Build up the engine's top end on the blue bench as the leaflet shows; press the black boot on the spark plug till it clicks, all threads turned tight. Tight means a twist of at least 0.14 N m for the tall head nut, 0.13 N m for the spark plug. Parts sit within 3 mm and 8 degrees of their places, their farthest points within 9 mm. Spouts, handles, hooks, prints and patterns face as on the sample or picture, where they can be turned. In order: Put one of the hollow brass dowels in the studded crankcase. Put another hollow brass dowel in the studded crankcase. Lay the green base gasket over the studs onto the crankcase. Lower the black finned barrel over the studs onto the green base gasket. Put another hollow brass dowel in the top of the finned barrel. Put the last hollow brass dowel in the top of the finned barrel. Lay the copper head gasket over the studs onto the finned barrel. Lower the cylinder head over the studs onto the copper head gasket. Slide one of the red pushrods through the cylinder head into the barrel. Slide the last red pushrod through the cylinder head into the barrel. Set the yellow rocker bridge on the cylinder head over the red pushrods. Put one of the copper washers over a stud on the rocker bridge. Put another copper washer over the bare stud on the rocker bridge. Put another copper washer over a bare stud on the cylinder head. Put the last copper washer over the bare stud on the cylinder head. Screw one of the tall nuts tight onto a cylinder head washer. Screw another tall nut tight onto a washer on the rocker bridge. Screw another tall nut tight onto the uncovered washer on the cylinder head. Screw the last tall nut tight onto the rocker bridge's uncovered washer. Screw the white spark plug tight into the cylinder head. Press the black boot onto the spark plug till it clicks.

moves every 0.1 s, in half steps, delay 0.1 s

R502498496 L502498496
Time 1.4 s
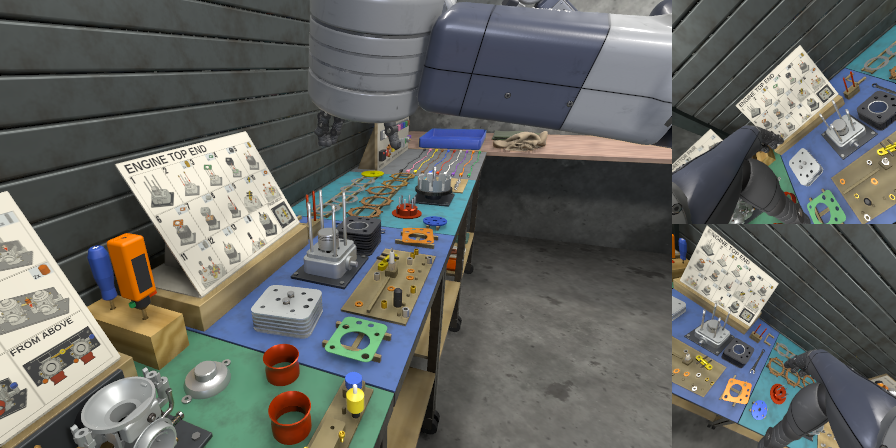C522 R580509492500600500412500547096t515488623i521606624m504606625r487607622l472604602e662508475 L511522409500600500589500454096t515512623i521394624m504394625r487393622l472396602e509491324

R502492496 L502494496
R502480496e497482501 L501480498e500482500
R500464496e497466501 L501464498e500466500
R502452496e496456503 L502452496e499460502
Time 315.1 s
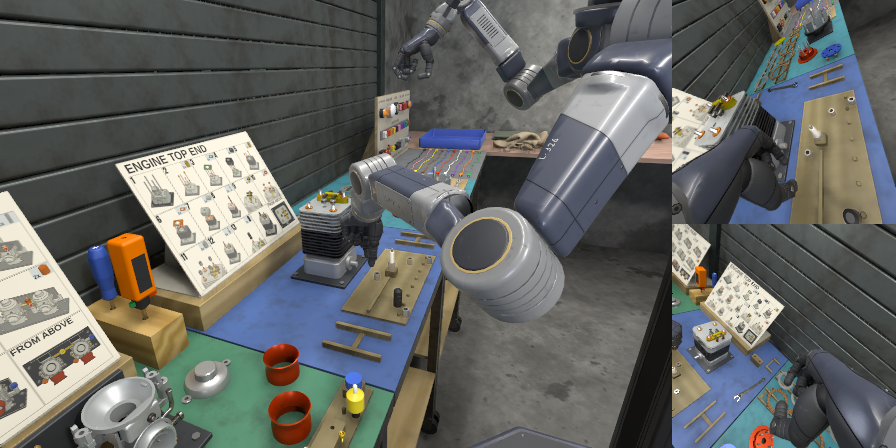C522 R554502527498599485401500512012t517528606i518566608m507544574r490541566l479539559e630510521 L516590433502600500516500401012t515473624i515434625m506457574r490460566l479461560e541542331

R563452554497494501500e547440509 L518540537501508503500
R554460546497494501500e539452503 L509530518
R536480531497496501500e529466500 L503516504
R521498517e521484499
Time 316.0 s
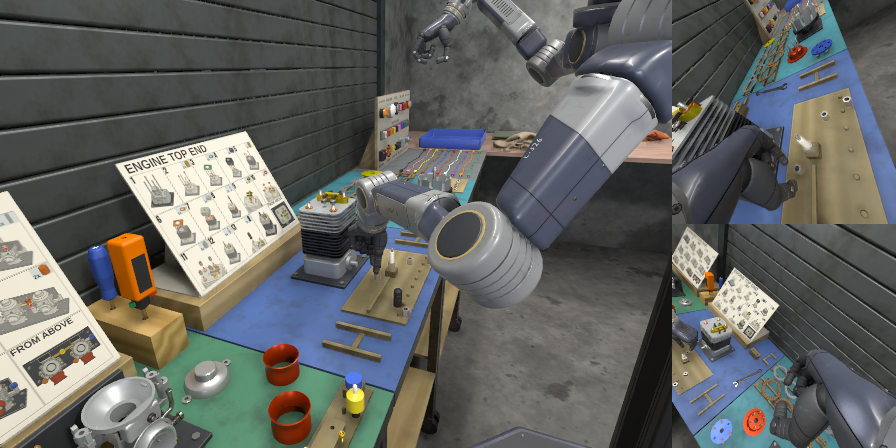C522 R569494541499598482400500508012t517528606i518566608m507544574r490541566l479539559e645495522 L519598441500600500511500401012t515473624i515434625m506457574r490460566l479461560e540543340

hold
R501498494
R500496491 L500498496
hold
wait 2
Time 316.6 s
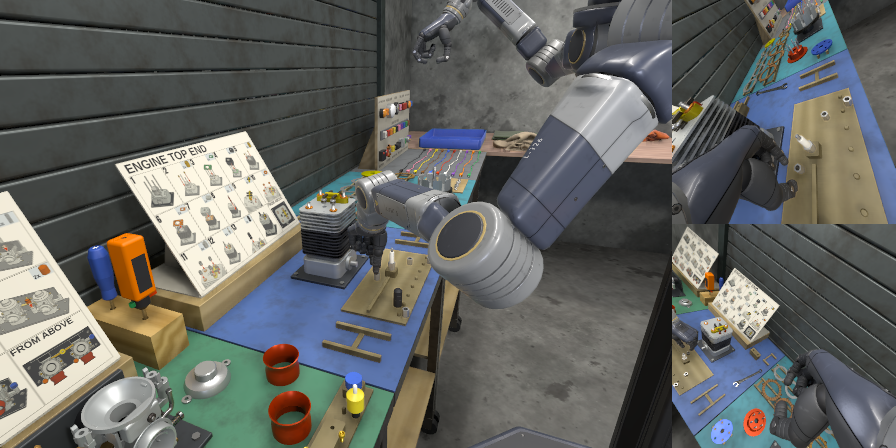C522 R569494540499598482400500508012t517528606i518566608m507544574r490541566l479539559e645495522 L519598441500600500511500401012t515473624i515434625m506457574r490460566l479461560e540543340

L506508505
L513518511
L512522508
L505522503
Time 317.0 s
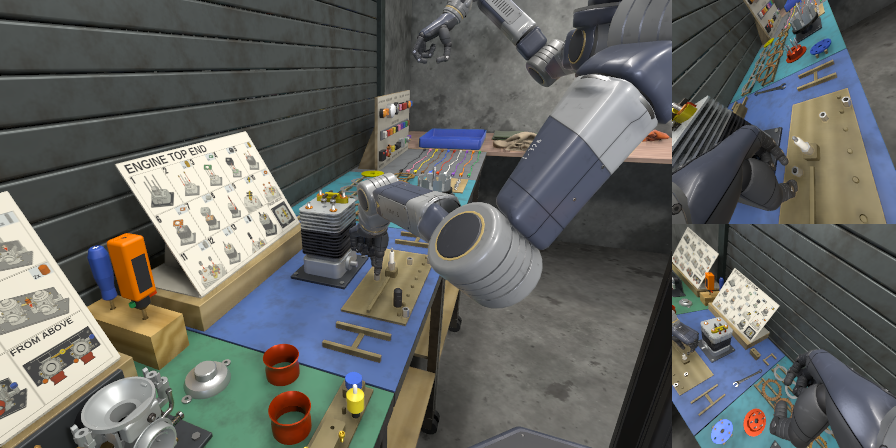C522 R569493540499598482400500508012t517528606i518566608m507544574r490541566l479539559e644495523 L520600442500600500511500401012t515473624i515434625m506457574r490460566l479461560e541544341

L503520499
L501516498
L501510498
hold
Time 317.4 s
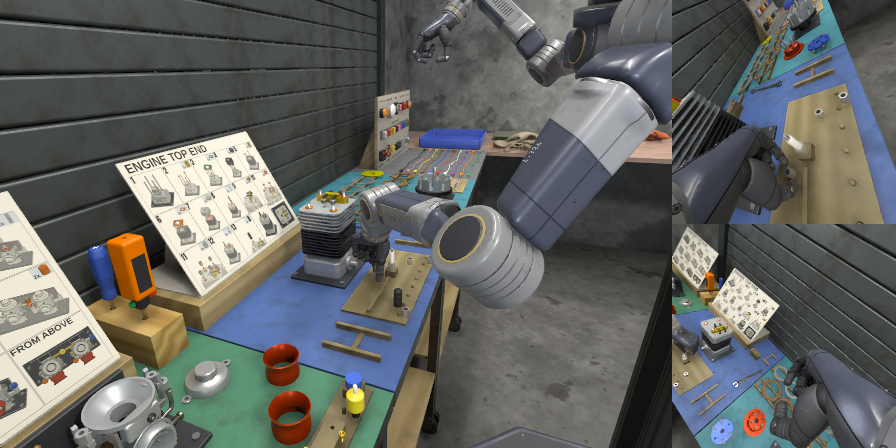C522 R569493540499598482400500508012t517528606i518566608m507544574r490541566l479539559e644495523 L521605443500600500511500401012t515473624i515434625m506457574r490460566l479461560e542545342

hold
hold
Lt500494500i500505500
hold
Li500505500
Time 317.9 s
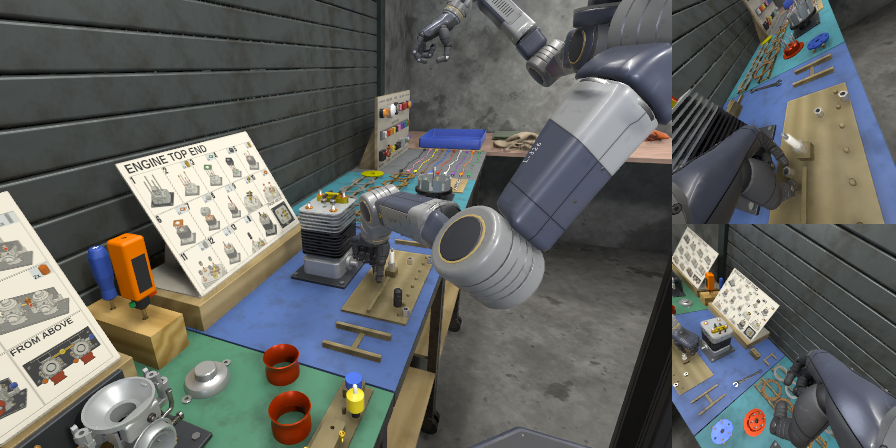C522 R569493540499598482400500508012t517528606i518566608m507544574r490541566l479539559e644495523 L521606443500600500511500401009t515470624i515436626m506457574r490460566l479461560e542545342

Lt500495500i501506500
Lt500496500i501505500
Lt500496500i501506500
L502498496t501496498i501505498l500500499
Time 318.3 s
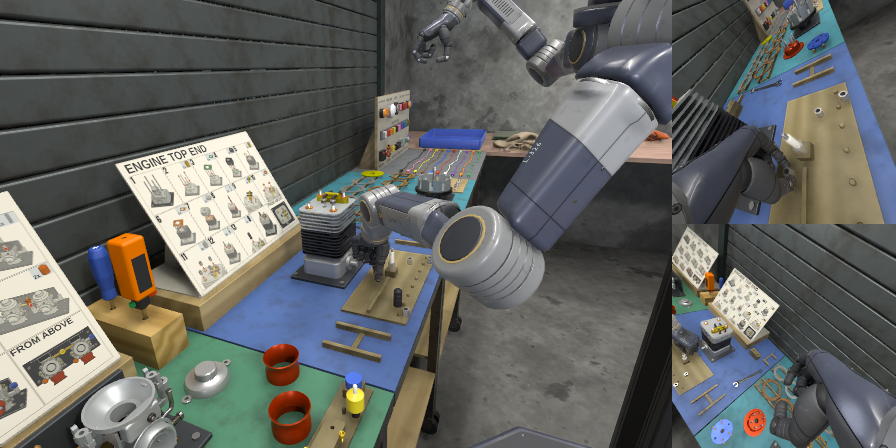C522 R569493540499598482400500508012t517528606i518566608m507544574r490541566l479539559e644495523 L521606443500600500511500401002t515466625i516441626m506457574r490460566l479461560e542545342

Lt501490496i501510496m500500497r500500497l500500498
Lt502485495i502514494l501500497
Li502513495m500500497r500500497
L501498498m500500497r500500497l501499497
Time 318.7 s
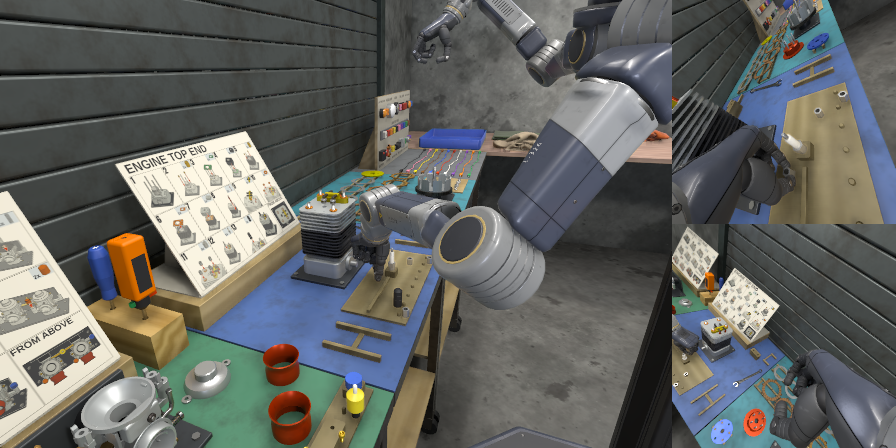C522 R569493540499598482400500508012t517528606i518566608m507544574r490541566l479539559e644495523 L521605443500600500511500401001t515465624i516442625m506456572r490460563l479461557e542545342

Li502513495m500500497r500500497
Lm500500497l500500498
L499496497m500500497r500500497l500500498
L499482497
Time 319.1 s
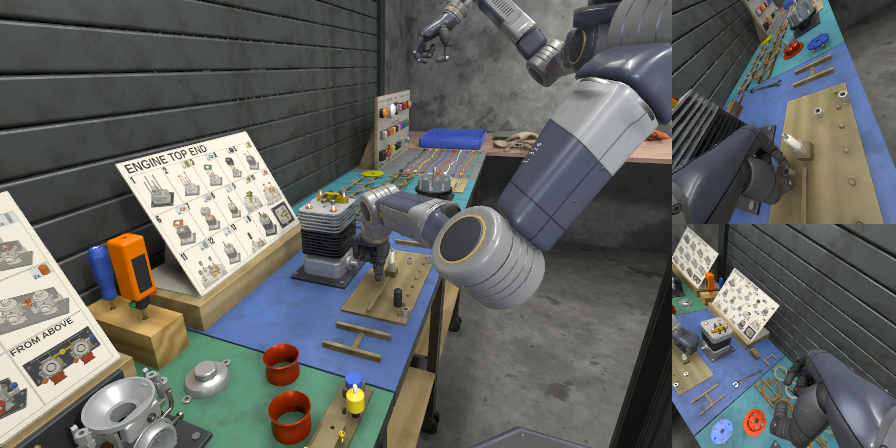C522 R569493540499598482400500508012t517528606i518566608m507544574r490541566l479539559e644495523 L521605443500600500511500401001t515465624i516442625m506456568r490460560l479460555e542545342

L501464498502498501500m500500497r500499497l500499498
L502442496501492503500e489490490
L502424496502484501500m500500497l500499498e488488492
L501412498502478501500t502486495r499499499e488488497
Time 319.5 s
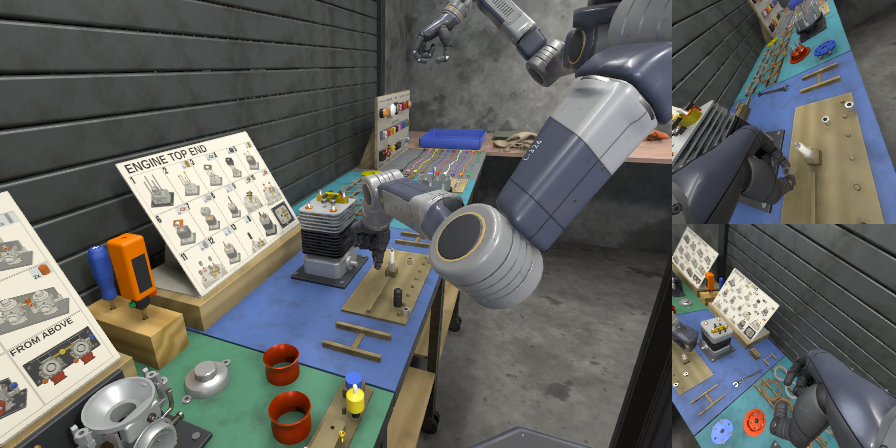C522 R569494540499598482400500508012t517528606i518566608m507544574r490541566l479539559e644495523 L521596443499600501515501401001t515465624i516442625m507456565r490459558l479460553e541544341

L496406498502476501500
L487406500502476501500m500499498r499499499l500499499
L473410505502474501500
L457418511502474501500
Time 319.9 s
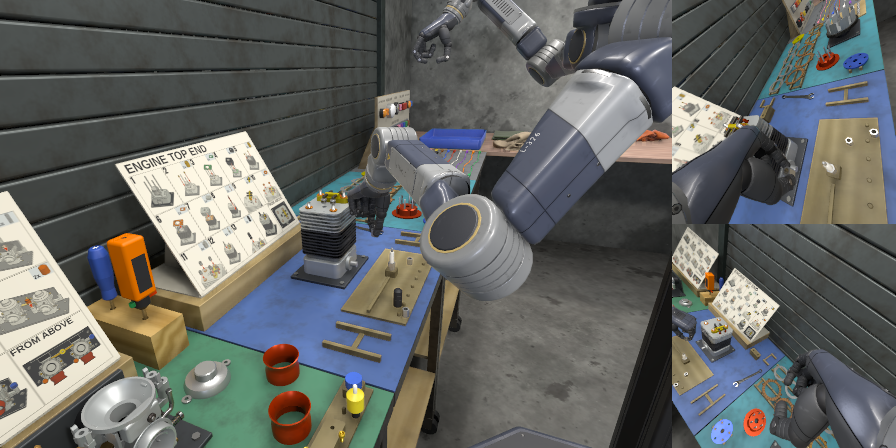C522 R569493540499598482400500508012t517528606i518566608m507544574r490541566l479539559e644495523 L518575443498600502534503406001t515465624i516442625m507456563r490458557l478459551e538541341

L443426513502474501500e459460529
L433436515502476501500e460456532
L430446516502478501500e467460533
L440462514502482501500e477470529
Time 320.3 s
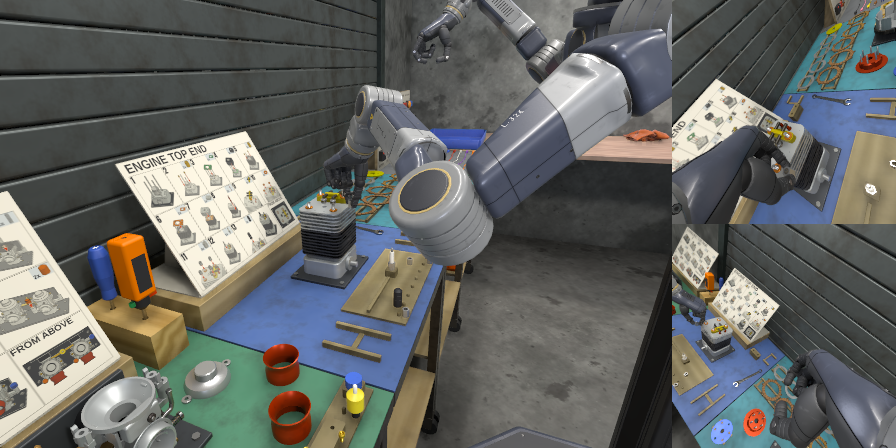C522 R569493540499598482400500508012t517528606i518566608m507544574r490541566l479539559e644495522 L505560447497600503551504414001t515465624i516442625m507455562r490458556l478458551e530534347

R502498496 L455480510502486501500e486480520
L476504504502492501500
L492520498
L502516496
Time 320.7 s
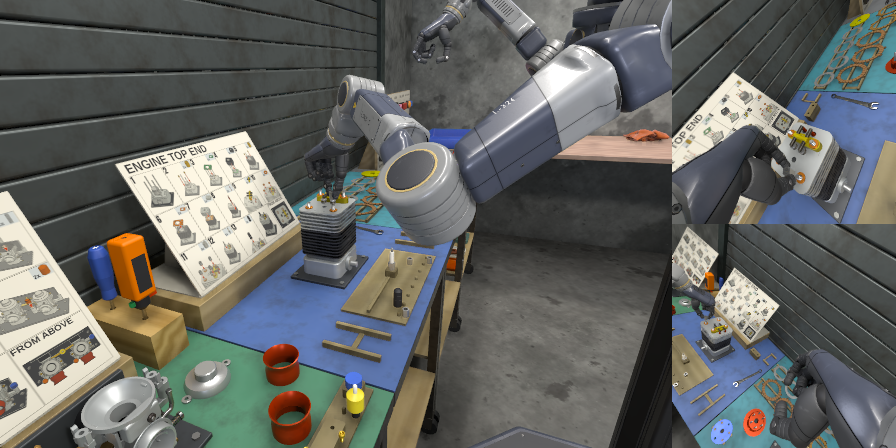C522 R569494540499598482400500508012t517528606i518566608m507544574r490541566l479539559e645495522 L496557449497600504559505419001t515465624i516442625m507455562r490458556l478458551e526529351

hold
hold
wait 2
L498500495
L498502495
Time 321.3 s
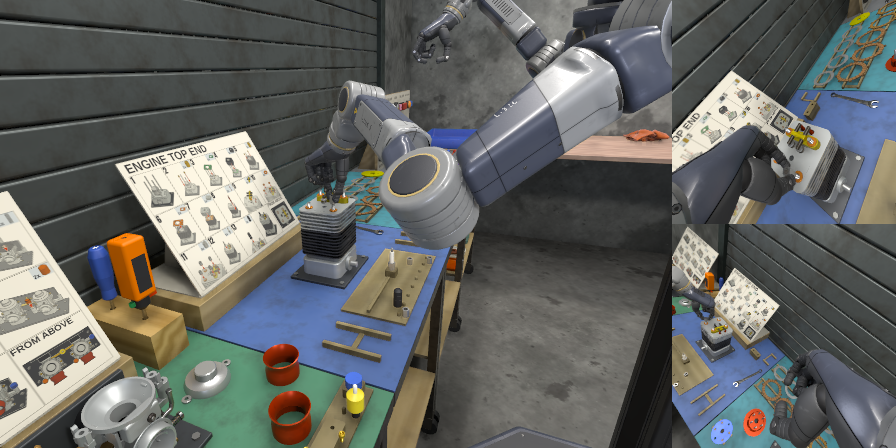C522 R569494540499598482400500508012t517528606i518566608m507544574r490541566l479539559e645495522 L496559449497600504559505419001t515465624i516442625m507455562r490458556l478458551e527530351

L500504496
L502506496
L502508496
L501508498
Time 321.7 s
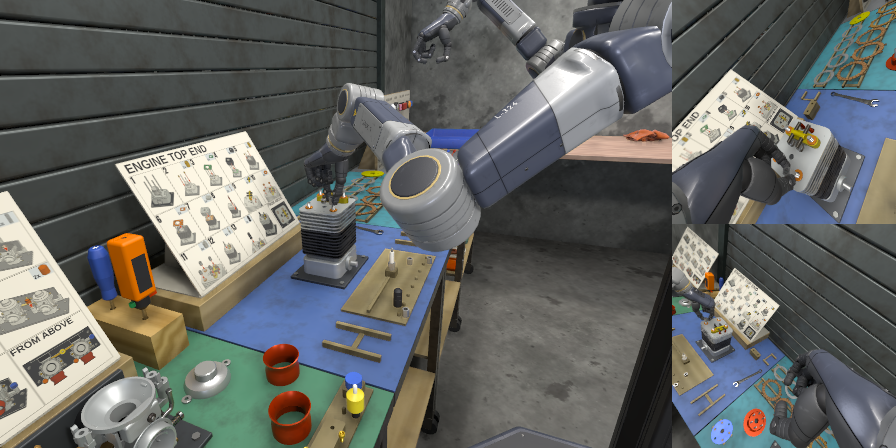C522 R569494540499598482400500508012t517528606i518566608m507544574r490541566l479539559e645495522 L496560449497600504559505419001t515465624i516442625m507455562r490458556l478458551e528531351

L501510498
L502512496
L501498498500500500500
hold
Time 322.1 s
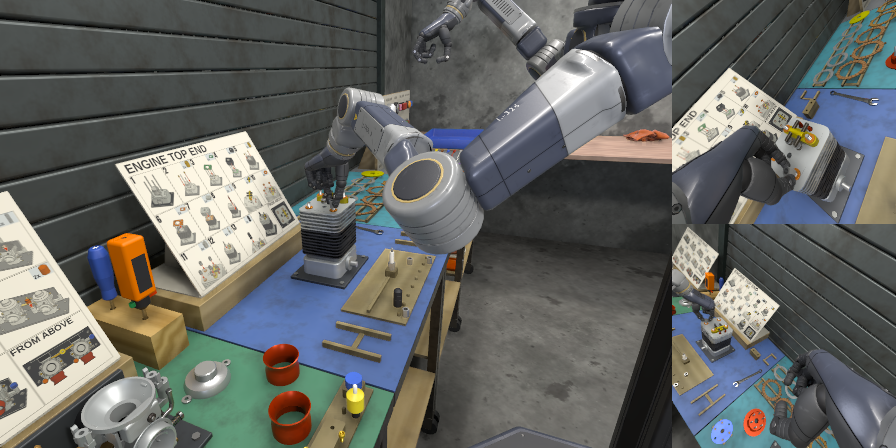C522 R569493540499598482400500508012t517528606i518566608m507544574r490541566l479539559e644495522 L496562449497600504558505419001t516465624i516442625m507455562r490458556l478458551e528532351

hold
hold
hold
hold
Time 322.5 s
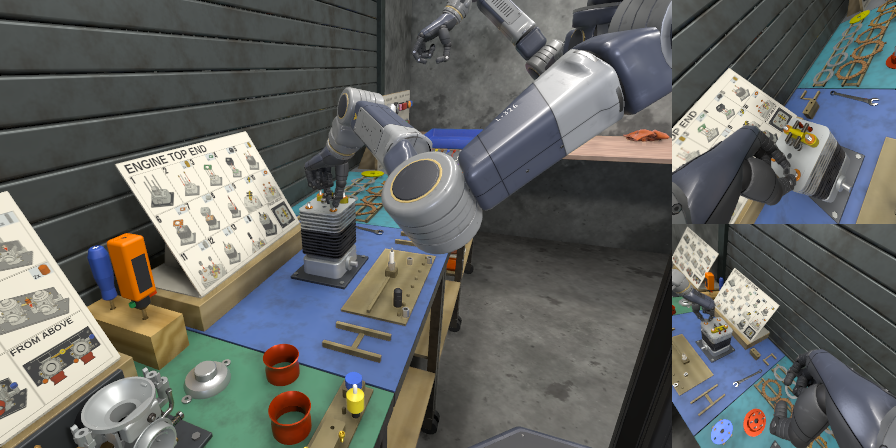C522 R569493540499598482400500508012t517528606i518566608m507544574r490541566l479539559e644495523 L496561449497600504559505419001t516465624i516442625m507455562r490458556l478458551e528532351

L502494496
L504488497499500497500
hold
hold
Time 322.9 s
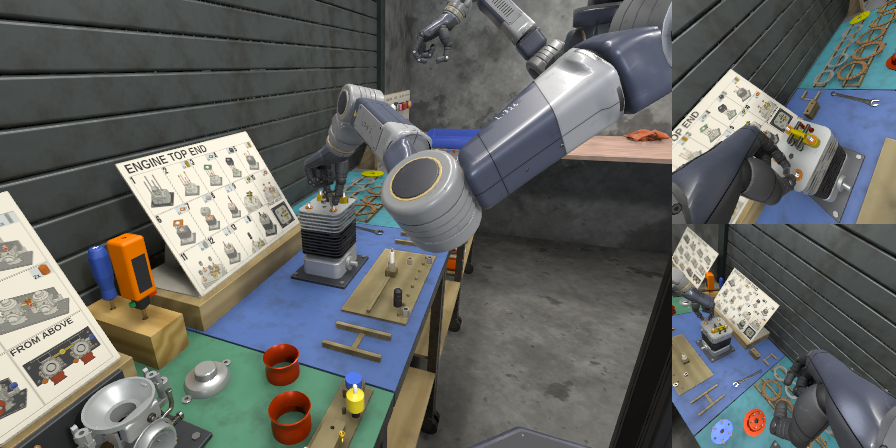C522 R569494540499598482400500508012t517528606i518566608m507544574r490541566l479539559e644495522 L496560449498600504559504419001t516465624i516442625m507455562r490458556l478458551e528531351

L502498496
hold
hold
L501498498502498501500
L499500497
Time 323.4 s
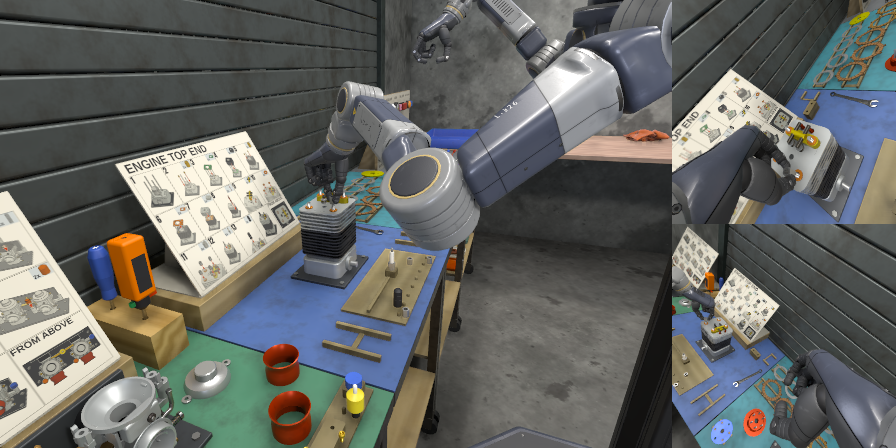C522 R569494540499598482400500508012t517528606i518566608m507544574r490541566l479539559e645495522 L496559449498600504559504419001t516465624i516442625m507455562r490458556l478458551e527531351

L499504497501500503500
L501508498
L504510497
L502510496
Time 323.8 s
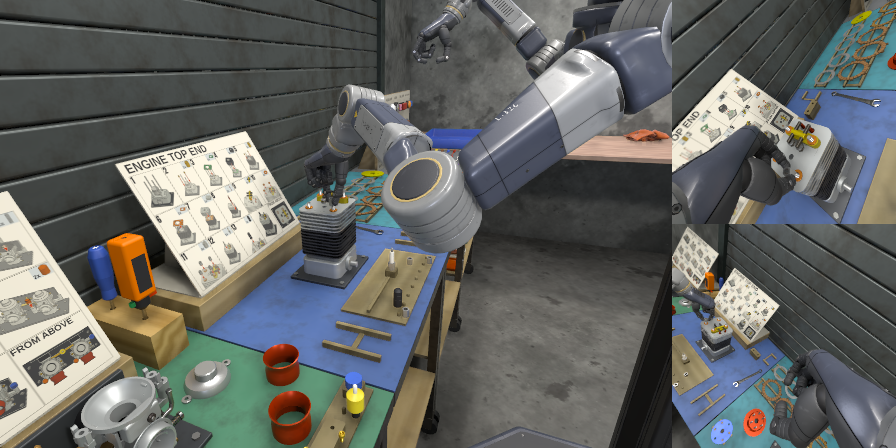C522 R569494540499598482400500508012t517528606i518566608m507544574r490541566l479539559e645495522 L496560449496600504559505420001t515465624i516442625m507455562r490458556l478458551e528531351

L502512496
L501498498
hold
hold
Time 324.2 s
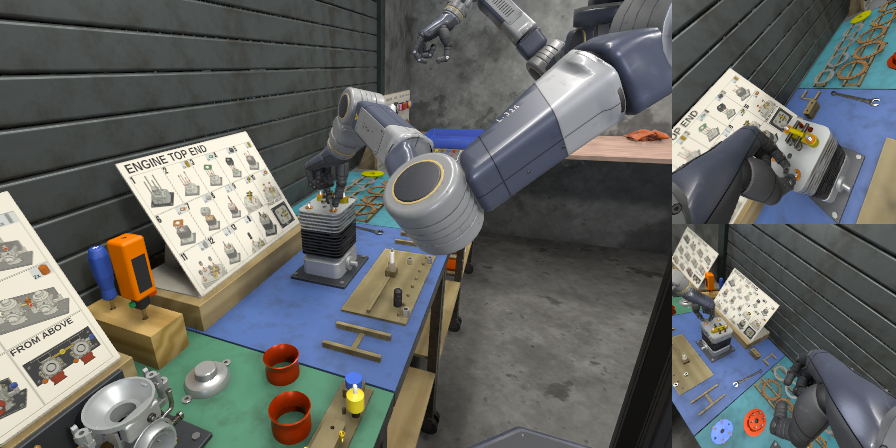C522 R569494540499598482400500508012t517528606i518566608m507544574r490541566l479539559e645495522 L496561449497600504559505419001t516465624i516442625m507455562r490458556l478458551e528532351

L502498496
hold
hold
L501494498
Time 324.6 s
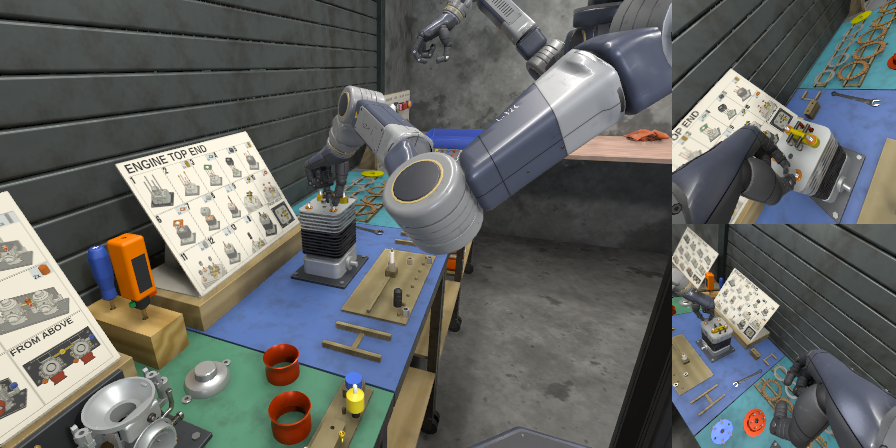C522 R569494540499598482400500508012t517528606i518566608m507544574r490541566l479539559e644495522 L496561449497600504559505419001t516465624i516442625m507455562r490458556l478458551e528532351

L501488498499500497500
hold
hold
hold
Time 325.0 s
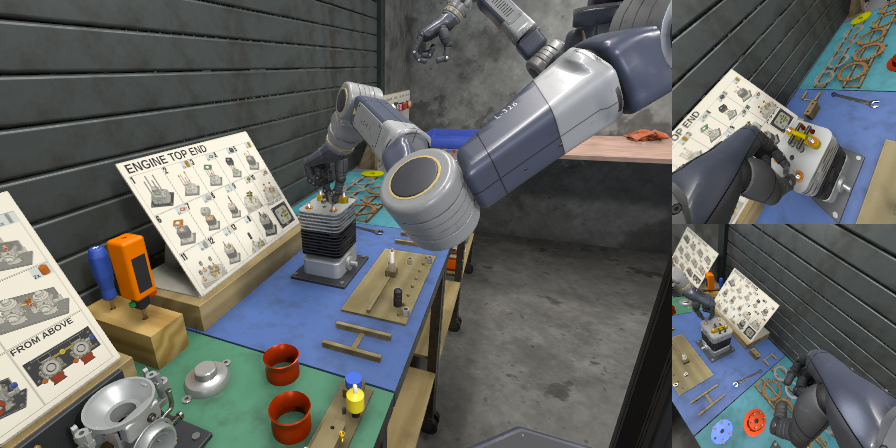C522 R569494540499598482400500508012t517528606i518566608m507544574r490541566l479539559e644495523 L496559449498600504559504419001t516465624i516442625m507455562r490458556l478458551e528531351

hold
L503498495
L505500494501502503500
L504504495
L502508496
L501510498
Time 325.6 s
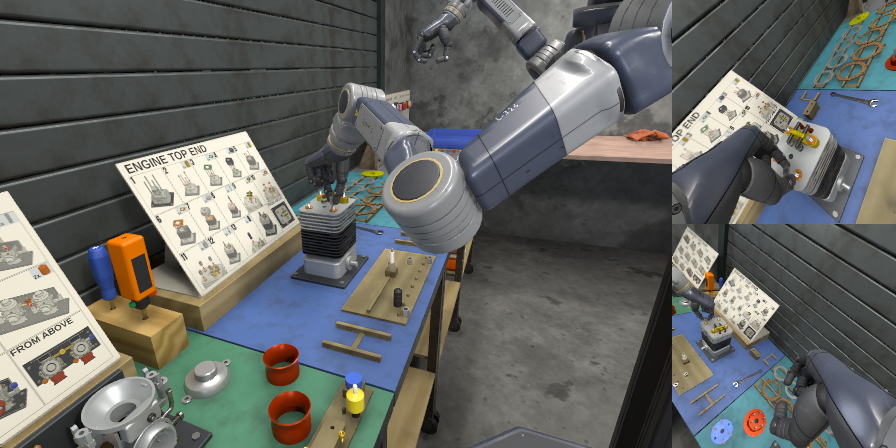C522 R569494540499598482400500508012t517528606i518566608m507544574r490541566l479539559e645495522 L496560449497600504558505419001t516465624i516442625m507455562r490458556l478458551e528532351

L501510498
L502512496
L502508496
L500504496t500487496r500499499
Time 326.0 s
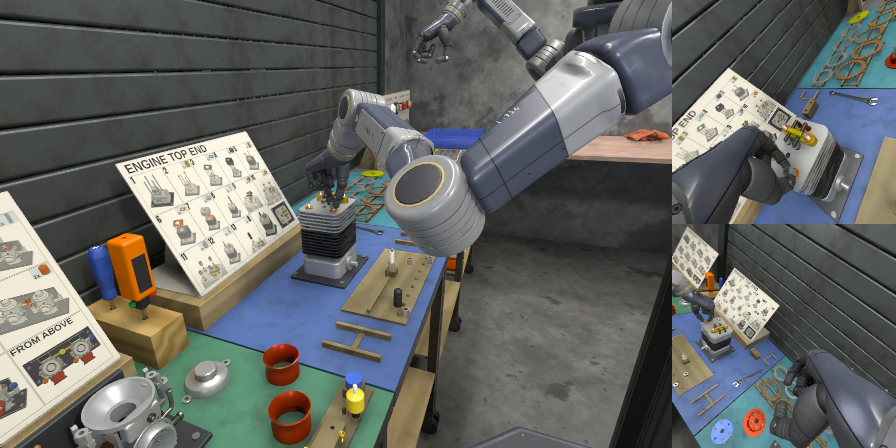C522 R569494540499598482400500508012t517528606i518566608m507544574r490541566l479539559e645495522 L496562449497600504558505419001t516464624i516442625m507455562r490458556l478458551e529533351

hold
L500504496
hold
L500504496498500499500t501490497i502511496
L502498496495500496500t500497499i500504499
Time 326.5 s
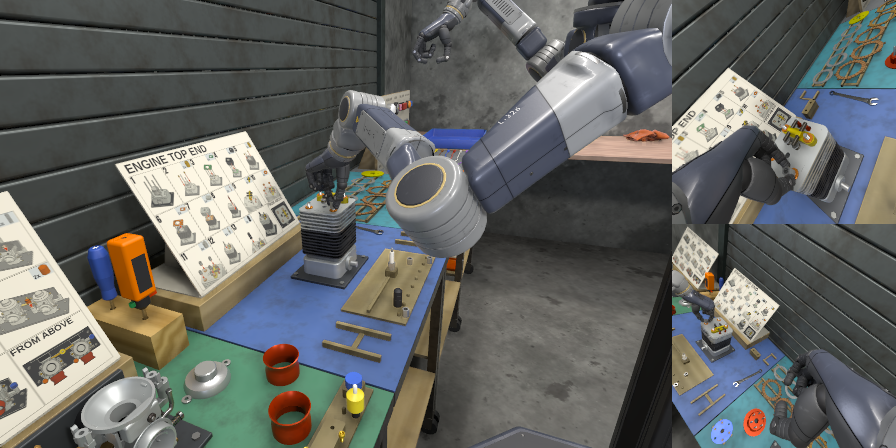C522 R569494540499598482400500508012t517528606i518566608m507544574r490541566l479539559e644495522 L496562449497600504558505419001t515464624i516442625m507455562r490457556l478458551e529533351

L501494498492500494500t500501500i500499500
L497494496t500502500i500498500
L495496491498502499500t500503500i500497500
L494496475
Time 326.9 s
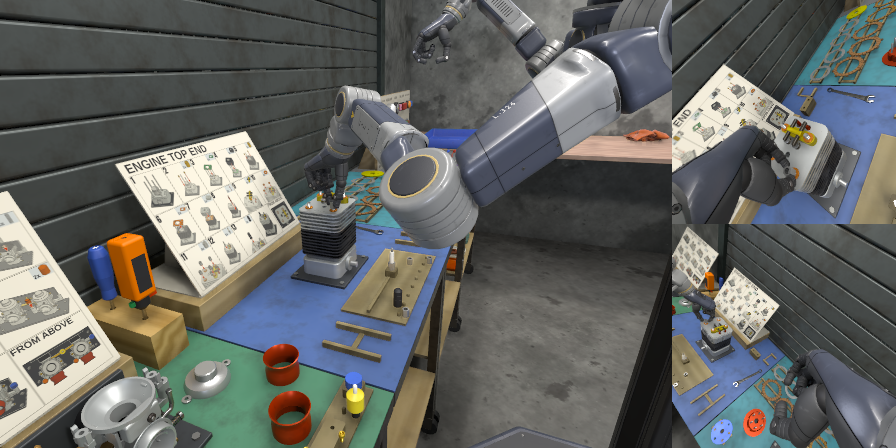C522 R568494540499598482400500508012t517528606i518566608m507544574r490541566l479539559e644495522 L496562449500600500558500419004t515466624i516439626m507455562r490457556l478458551e528531352

L499496469500502500500
L525498494
L545500526500502500500
L531500546501504498500e492488536
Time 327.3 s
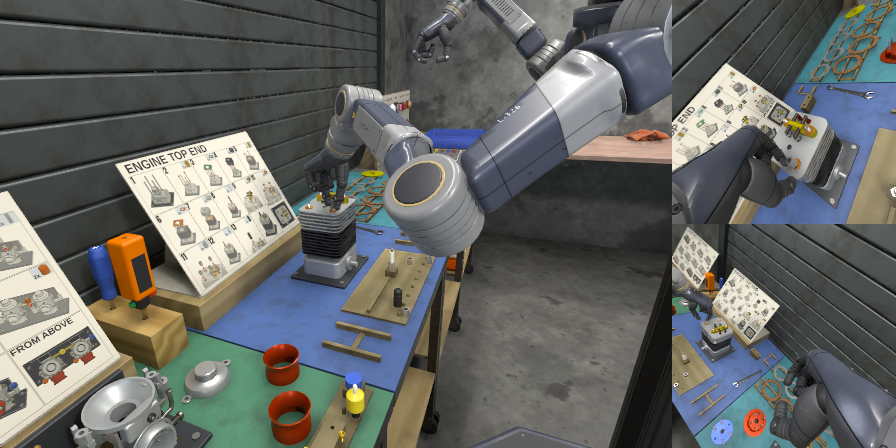C522 R568493540499598482400500507012t517528606i518566608m507544574r490541566l479539559e645495522 L497561445499600500558500419009t515468624i514433626m507455562r490457556l478458551e528532350

L503502546i501509498
L463498509500502500500i500503499m500501503r500502502l500501502
L449498473t500501500i500500499m500501507r500501503l500501503
L470498450502502501500i500499500r500501503
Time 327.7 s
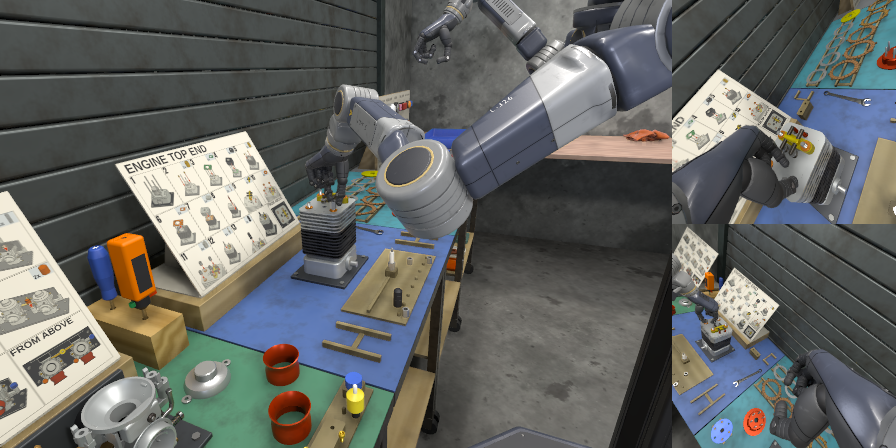C522 R569494541498598482400500508012t517528606i518566608m507544574r490541566l479539559e645495522 L496562452501600500555499417008t521470624i515438625m507456563r490458557l478459552e527529355

L501500447501502503500r500500502
L537502482t494498500m500500502r500500502l500500502
L553500523500502500500m500500502l501502503e501502516
L533498547t499500500r500500502l501502503
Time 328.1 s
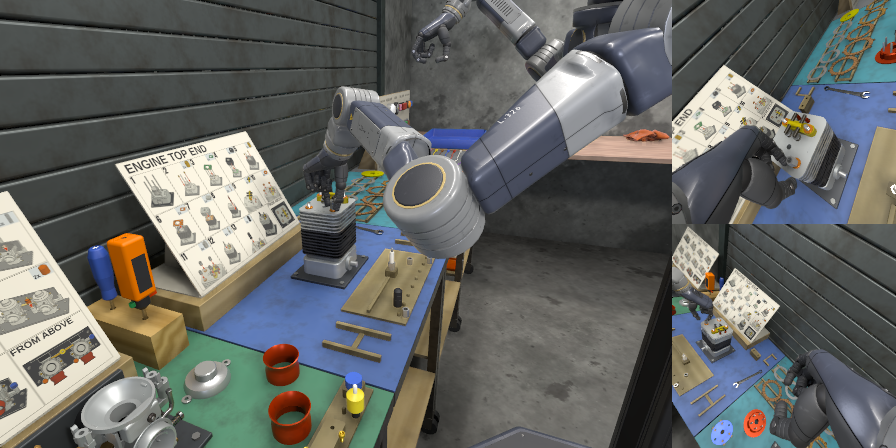C522 R568493539499598482400500507012t517528606i518566608m507544574r490541566l479539559e644495523 L497562445499600500555501417010t515469624i514432626m507456569r490459560l478459554e529532349

L504498546498506499500i501508499m500500502r500500502l501501503
L464496510t501500500i500503500m499500502r500500502
L449498473i500501500m499500502r500500502
L470500450503502499500t498499500m500500502r500500502l500500502
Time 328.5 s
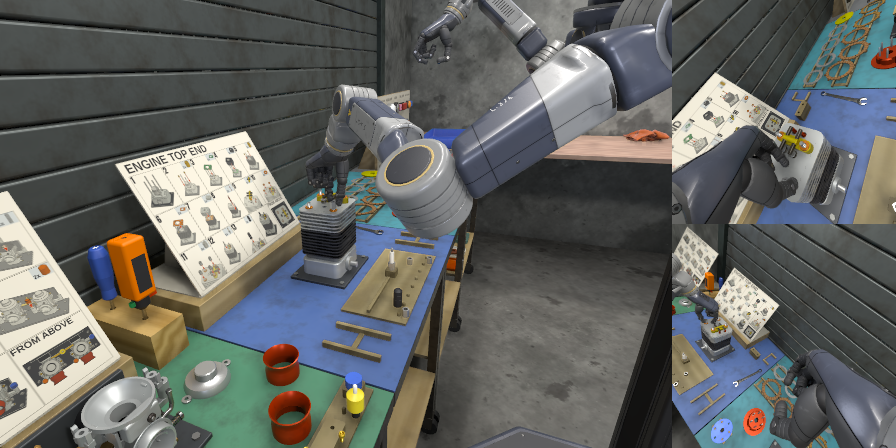C522 R569494541498598482400500508012t517528606i518566608m507544574r490541566l479539559e645495522 L496562452500600499552499415010t520472625i515437626m506457572r490459562l478461558e526529355

L500500449t492497499m500500502r500500502
L538500485500502500500r500500502
L556498522499502502500t500499500e500502513
L537498544500504500500i500501500r500501501
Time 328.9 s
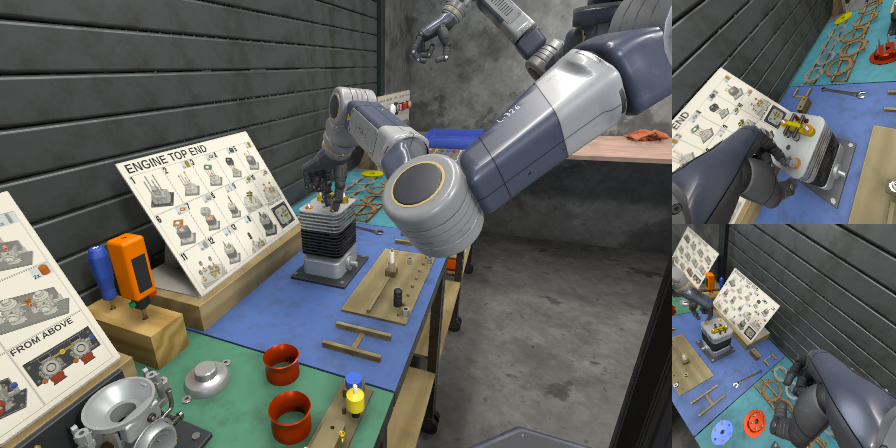C522 R568493539499598482400500507012t517528606i518566608m507544574r490541566l479539559e644495523 L496562445499600500553500415010t514470624i515434626m506457574r490459565l478461559e528532349

L508500548t501500500i501507499r500501501l501500500
L462498511500502500500
L446498474
L468498451502502501500
